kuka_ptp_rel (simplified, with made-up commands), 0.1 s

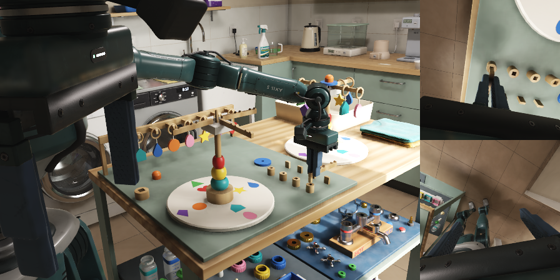R joints 123 66 -93 120 -64 107 -122, 339 -271 1237, 0 0 -100, 0 -100 0, 110. L joints 68 56 -79 53 -96 76 -133, 519 508 922, 0 0 -100, -77 64 0, 7. Torso joints 496. Base. Camera 488 -490 1372, -23 91 -34, 97 23 -5

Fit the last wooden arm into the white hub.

L: PTP_REL {A1 1.36, A2 1.72, A3 0.31, A4 2.96, A5 -0.18, A6 1.92, A7 1.75}
L: GRIP(0.0)
